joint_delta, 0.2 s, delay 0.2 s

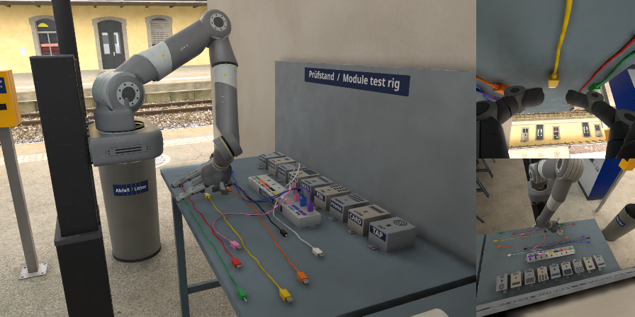R joints -20 58 -26 135 -65 -73 -75, 352 133 33, -8 64 -76, -100 -3 8, 28, tips 0 -27 158, 30 125 156, 0 24 160, -30 124 157. Torso joints 909. Base. Camera -35 -1163 554, 35 89 -28, 93 -38 -3

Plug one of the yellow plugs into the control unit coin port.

R509542523478531507476489t500502500i500500500m500499500r500501500 B500500500
